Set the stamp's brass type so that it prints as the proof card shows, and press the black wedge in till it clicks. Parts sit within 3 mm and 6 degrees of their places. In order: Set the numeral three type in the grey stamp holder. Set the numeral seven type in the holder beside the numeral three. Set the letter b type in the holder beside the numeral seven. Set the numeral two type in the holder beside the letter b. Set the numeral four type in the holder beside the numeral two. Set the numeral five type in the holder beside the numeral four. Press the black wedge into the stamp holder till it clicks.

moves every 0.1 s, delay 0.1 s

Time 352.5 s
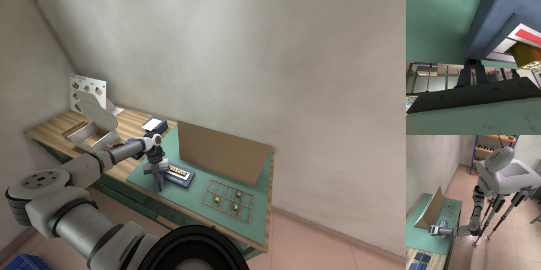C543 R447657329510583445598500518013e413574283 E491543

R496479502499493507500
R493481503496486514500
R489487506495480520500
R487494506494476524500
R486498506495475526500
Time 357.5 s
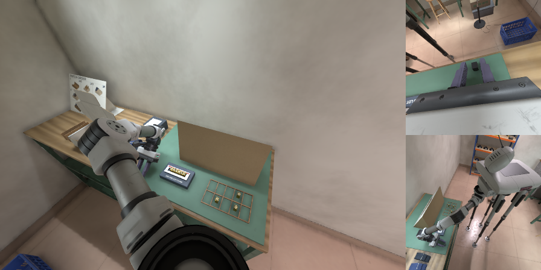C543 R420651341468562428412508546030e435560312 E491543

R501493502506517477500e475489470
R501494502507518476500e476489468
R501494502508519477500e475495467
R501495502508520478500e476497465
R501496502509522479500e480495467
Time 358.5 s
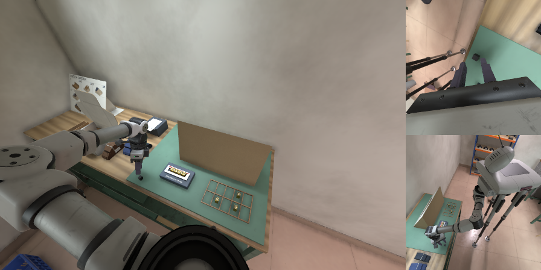C543 R421645343487594470486528595033e415554280 E491543

R499494500512526487500
R498496499513526489500
R498498497513525490500
R497501495512522492500
R496504494509518494500
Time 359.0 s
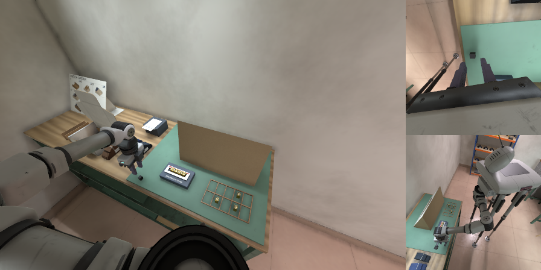C543 R420643342497600495532506595033e409556261 E491543

R497508496505510497500
R499511498
R500509500
R500505500500500500500
hold
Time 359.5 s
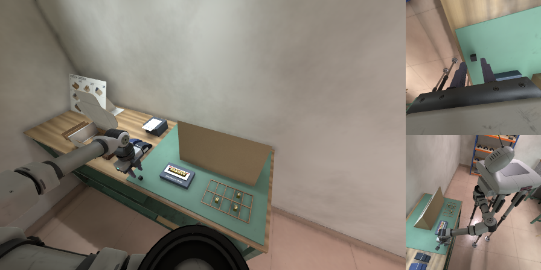C543 R419647341500600500540500591033e408559258 E491543

hold
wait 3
R499505500
R498511500500501500500
R499517500
R500519500
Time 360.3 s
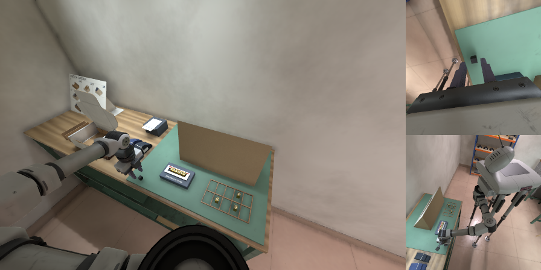C543 R419651341500600500541500591033e407561258 E491543

R500517500
R500513500500500500478
R500508500
R500505500
hold
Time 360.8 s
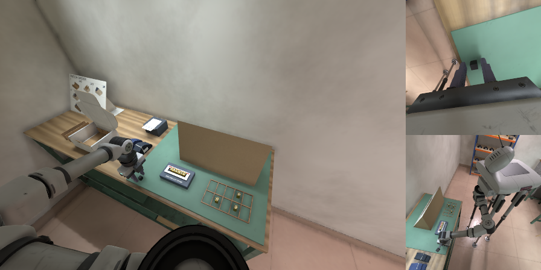C543 R419657341500600500541500591025e407564259 E491543

hold
R500500500500500500492
hold
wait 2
R500491500
R501481500
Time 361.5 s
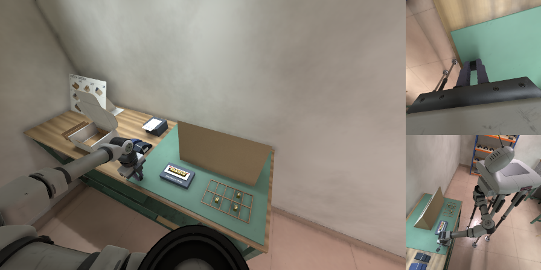C543 R419656341500600500541500591015e407564259 E491543

R506467502
R515461503
R531466508
R545477511
R555489513e506494524
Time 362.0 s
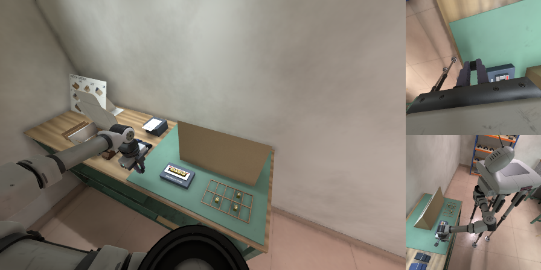C543 R430640344499600500541500591015e410554262 E491543

R556496513500499499500
R552500512
R544501510
R529505506500500500500
R515507503
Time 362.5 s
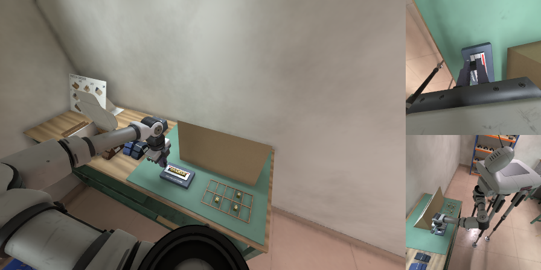C543 R453640349500600500541500591015e413553274 E491543

R505506501
R502503501
hold
hold
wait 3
R500505500
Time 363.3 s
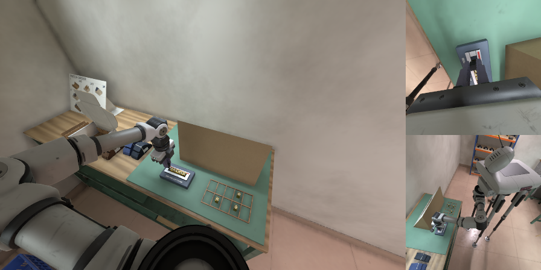C543 R455641350500600500541500591015e413554276 E491543

R500509500501500500500
R501512500
R500511500
R500510500
R500508500
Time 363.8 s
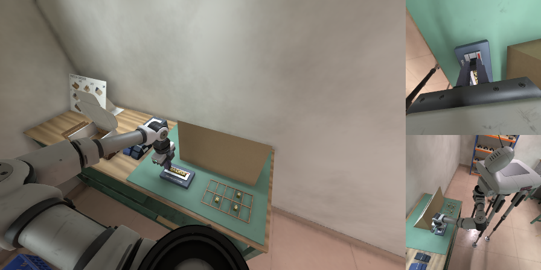C543 R455646350500600501541499591015e413556277 E491543

R500508500
R500508500
R500507500
R500505500
hold
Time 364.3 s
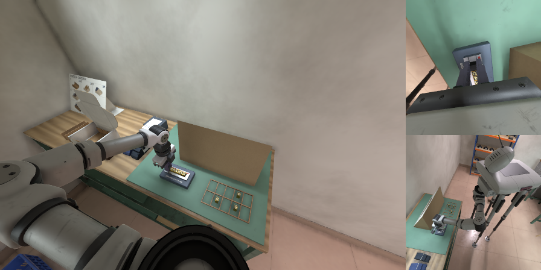C543 R455649350500600501541499591015e413558277 E491543

hold
R500504500
R500506500
R500507500
R500508500
R500510500
R500510500
hold
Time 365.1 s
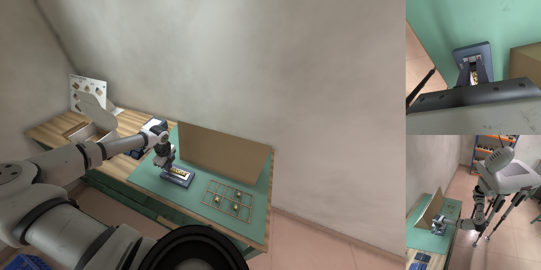C543 R455650350500600501541499591015e413559278 E491543

hold
R500507499
R500504499
R500501500
R500500500
R500499500
hold
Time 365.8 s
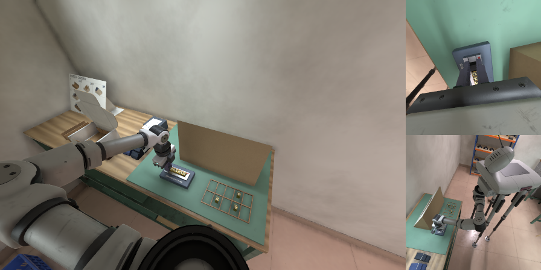C543 R455650350500600501541499591015e413558277 E491543

hold
R500500500500500500517
hold
hold
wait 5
R500493500
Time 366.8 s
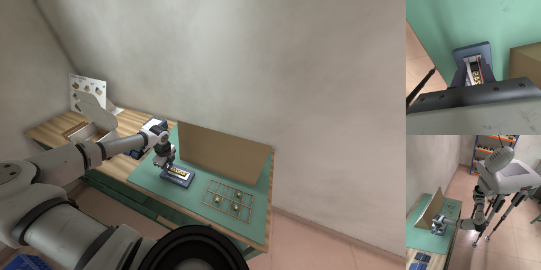C543 R455650350500600501540499591032e413558277 E491543

R500483500
R500470500
R500461499
R500457500e501485489
R500461500e498498491
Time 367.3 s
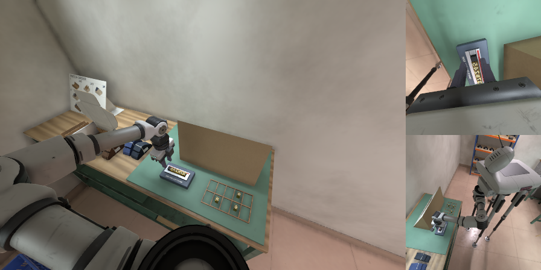C543 R455634350500600501541499591032e414551274 E491543

R500472501e497503494
R500484501
R500492500
hold
R500499500
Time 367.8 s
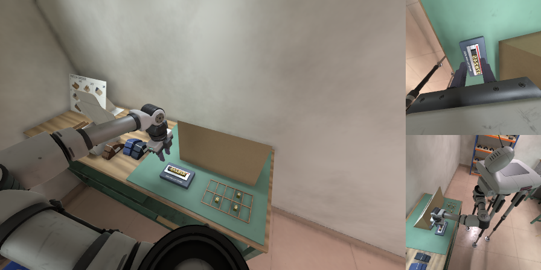C543 R455626350500600501541499591032e413551272 E491543

hold
hold
hold
hold
hold
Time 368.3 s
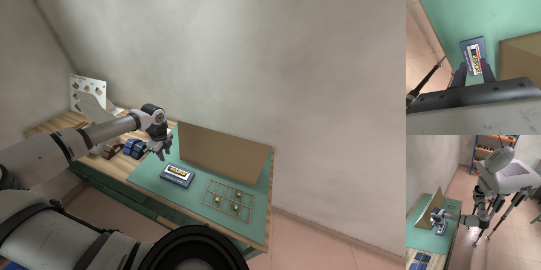C543 R455626350500600501541499591032e413551272 E491543

hold
hold
hold
hold
hold
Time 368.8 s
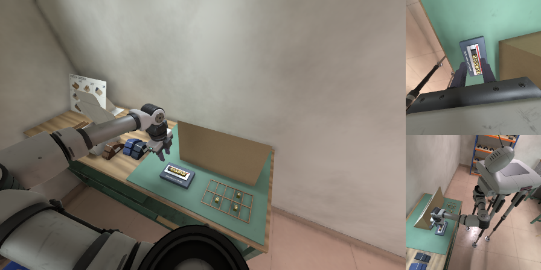C543 R455626350500600501541499591032e413551272 E491543

done
